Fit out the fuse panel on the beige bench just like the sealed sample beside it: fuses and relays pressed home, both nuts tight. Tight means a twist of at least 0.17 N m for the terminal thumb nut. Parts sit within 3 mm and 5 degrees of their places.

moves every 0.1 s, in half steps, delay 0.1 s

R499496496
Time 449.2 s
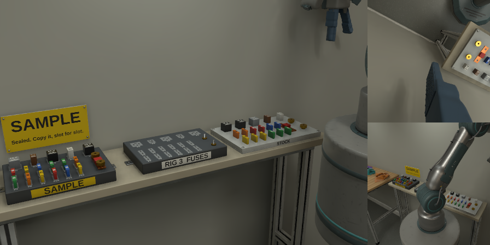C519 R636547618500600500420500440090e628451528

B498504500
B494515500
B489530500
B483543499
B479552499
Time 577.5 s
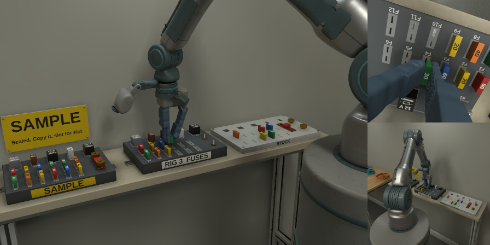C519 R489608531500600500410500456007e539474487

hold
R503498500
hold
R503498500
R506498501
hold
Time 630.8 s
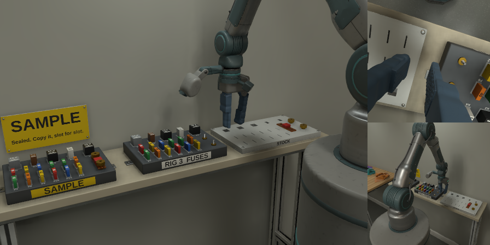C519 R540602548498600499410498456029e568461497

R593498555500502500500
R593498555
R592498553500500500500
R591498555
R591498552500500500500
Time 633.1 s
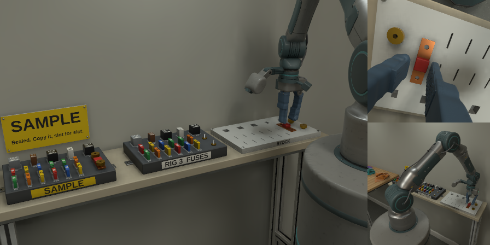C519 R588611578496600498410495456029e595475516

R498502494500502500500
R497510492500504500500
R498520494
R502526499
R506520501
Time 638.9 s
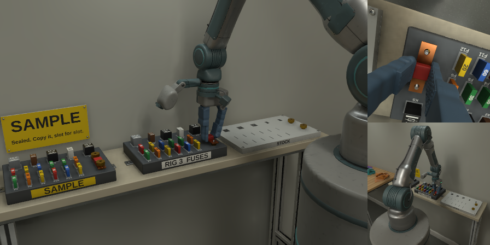C519 R518611538496600498410495456021e554469496

R502500499
hold
hold
hold
R500460497
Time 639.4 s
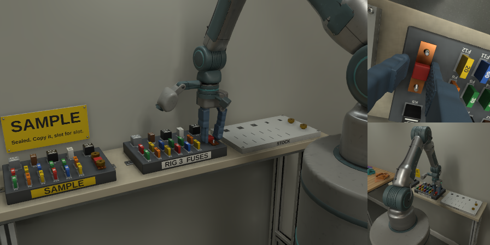C519 R518612539496600497410495456030e554469496

R502428499
R523436508
R550474517
R578498531
R594500539
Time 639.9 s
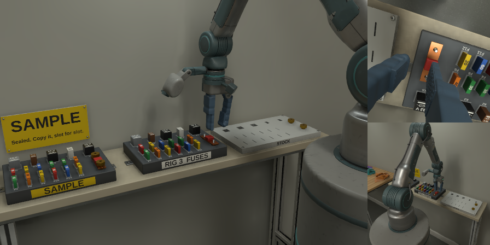C519 R529602543496600498410495456030e561462494

R605498541
R605496541
R603498541
R603498541
R603498541500500500500
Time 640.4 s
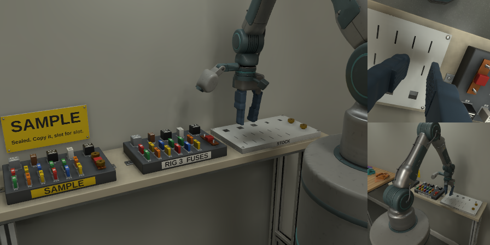C519 R555602555495600497410494456030e576462500

R603498541
R603498541
R603498541
R601498542
R601500539
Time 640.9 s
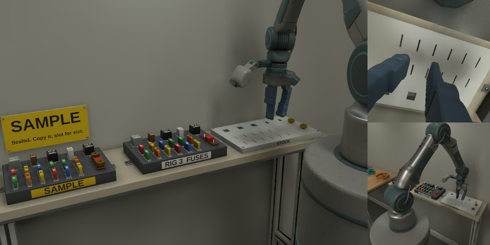C519 R581602566494600497410493456030e590464506

R600516540
R596536538
R577544530
R556538521
R527520510
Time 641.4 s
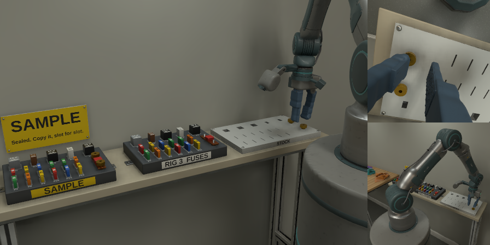C519 R600611575494600497410494456030e602472514

hold
hold
hold
R500498497
R502498496
R505500496
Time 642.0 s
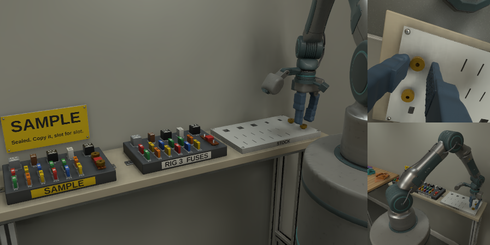C519 R601611575495600497410494456030e602473515

R505502496
R503504498
R502510499
R502520499
R503524500
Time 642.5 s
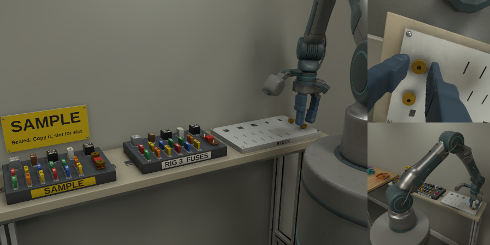C519 R602613575495600497410494456030e603475516

R504516499
R504504499
hold
hold
R500498497500500500470
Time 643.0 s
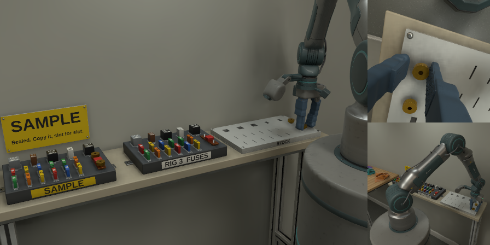C519 R602616575495600497410494456030e603477518

hold
hold
hold
hold
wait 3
R494454495
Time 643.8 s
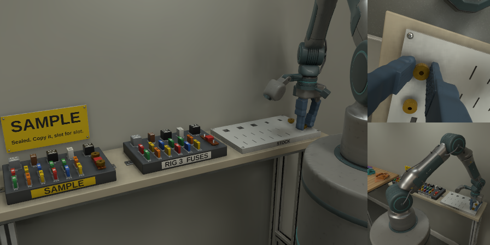C519 R603616575495600497410494456021e603477518

R482414489
R450410473
R418448454
R398480447
R394492445
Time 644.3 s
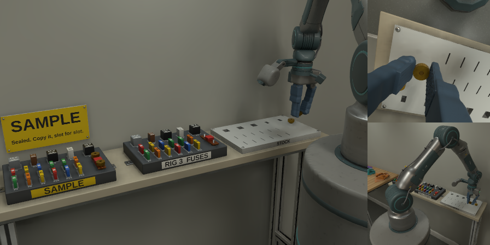C519 R591602569495600498410495456021e595465507

R393496443
R393496443
R391498441
R394498442
R393498443
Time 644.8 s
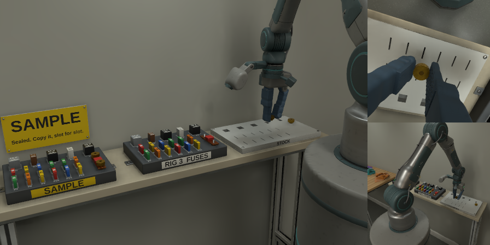C519 R564602555496600498410495456021e580461500

R393498443
R393498443
R393498443
R393502443
R397510445
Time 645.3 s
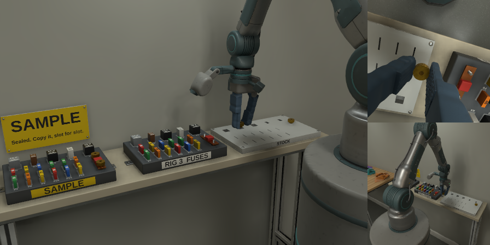C519 R537602540496600497410495456021e565460493

R415520456
R439528468
R470520483
R490506493
hold
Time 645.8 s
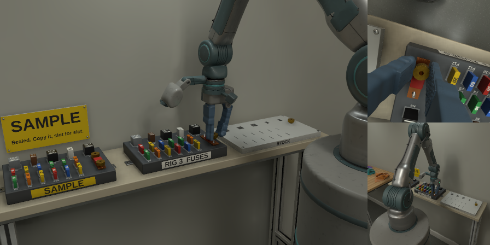C519 R521607532495600497410495456021e556463491

R502498499501500502500
hold
R502498499
R503498500
R503500500
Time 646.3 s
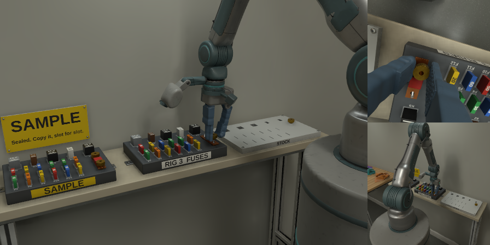C519 R521607532495600498410494456021e557463491

R503506500
R503514500
R502514499
R502508499
hold
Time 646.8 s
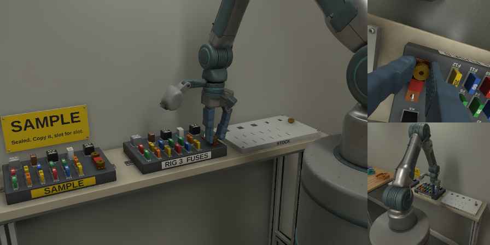C519 R521609532495600498410494456021e556464492

hold
R502502499
R502500499500500500510
R502500499500500500504
hold
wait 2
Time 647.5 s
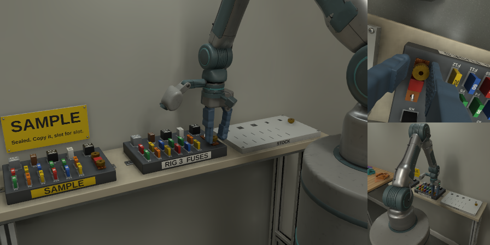C519 R521609532495600498410494456025e556465492

hold
hold
R500490497494500512500
R501484494491500522500
R508486481493500518500
R516494468
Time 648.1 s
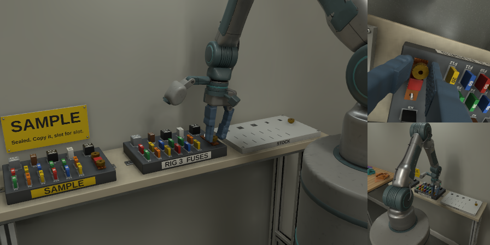C519 R521608531485599493411484457025e560463493

R519498486498500501500
R514498519
R494498549
R479498566
R473500548
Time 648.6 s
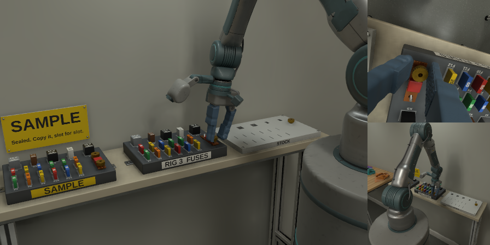C519 R520608534484598491412482456025e560465496

R477498512
R491498464
R510496440
R531498437
R534498455
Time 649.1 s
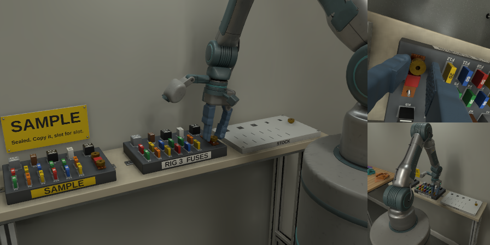C519 R522608528485599493412483456025e559463493

R526498495
R515498534
R492498556
R474498569503502500500
R473500548
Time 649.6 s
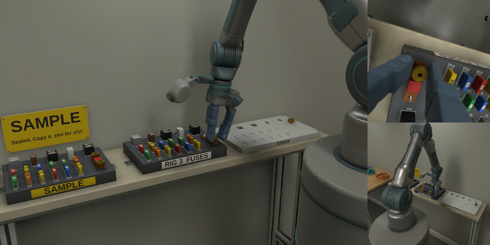C519 R519608536484598492412482457025e560465495

R476498508
R493498463
R510496440
R529498438
R533498458
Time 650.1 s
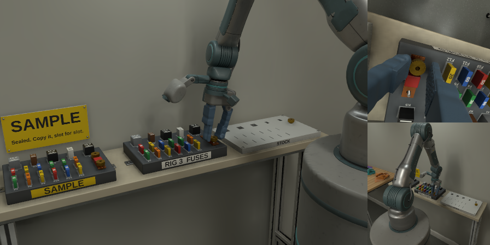C519 R521608530484599494411483457027e559462492

R528498494
R514498532
R491498554
R474500569
R473500548
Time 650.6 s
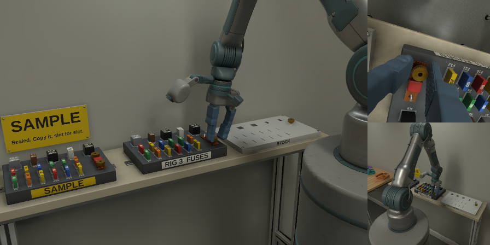C519 R520608534484598492412482457025e560465495

R477498510
R491496464
R509496438
R529498438
R535498454
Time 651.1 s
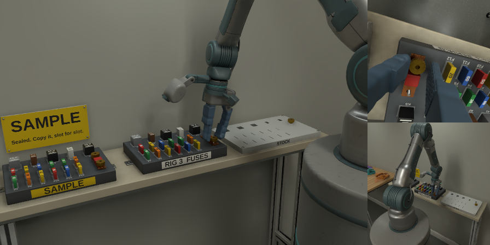C519 R521608529484599494411483457027e559462492

R528498494
R514498532
R490500557
R474500569
R472500546
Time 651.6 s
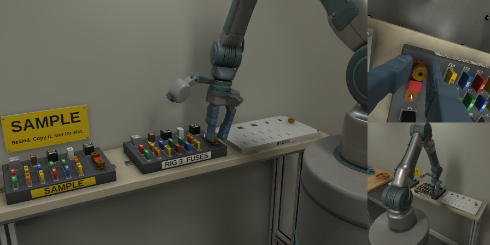C519 R519608536484598492412482457025e560465495

R477500510
R491498464
R509496441
R525496449
R526498471
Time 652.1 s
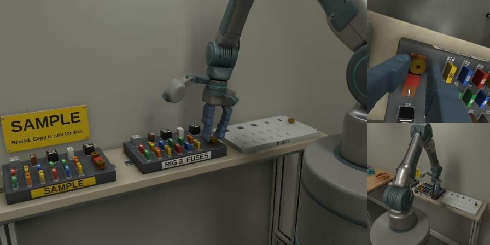C519 R521607530484599494412483457024e559463493

R517502490
hold
hold
hold
R502496499
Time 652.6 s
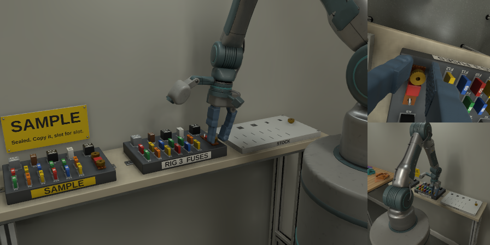C519 R522608529484599493411483457025e560462493

hold
hold
R502496499
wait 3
R509498508
R513498520
R498498541
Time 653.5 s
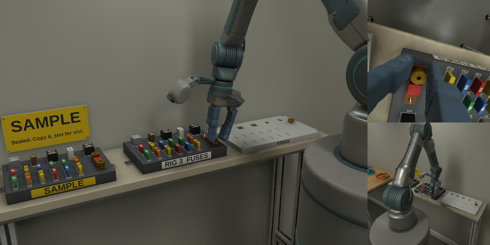C519 R522608530484598493412483457025e561463493

R482498553
R473498545
R476498511
R491496464
R509496438
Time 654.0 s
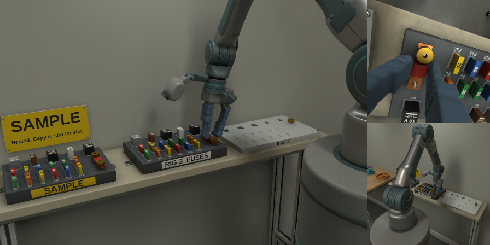C519 R517608536484598492411483457025e558465495

R531498437
R538504454
R530506497
R516500535
R492498556
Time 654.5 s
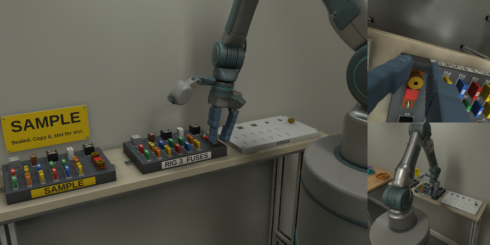C519 R524608528484599493412483457025e561462493

R475498566
R472498546
R475498506
R491496464
R510494440
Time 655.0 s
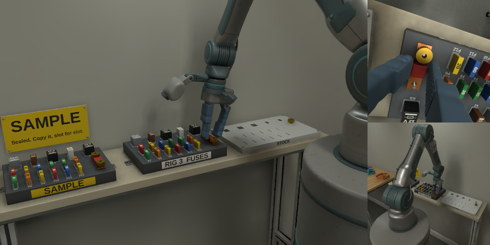C519 R517608536484598493411483457026e558465495

R531498437
R535502456
R530504497
R515498534
R491498554
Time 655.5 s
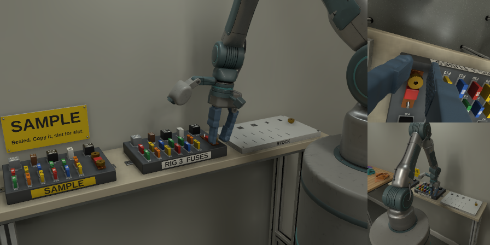C519 R524608528484599493412483457025e561462493

R476498565
R472498546
R475498506
R491496464
R510494440
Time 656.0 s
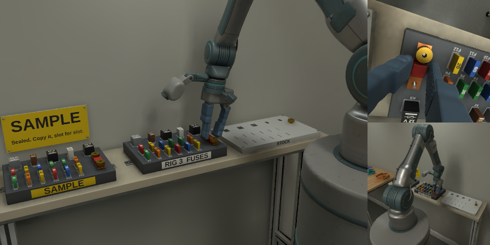C519 R517608536484598493411483457026e558465495

R529498436
R535502454
R530504497
R516500535
R492498556
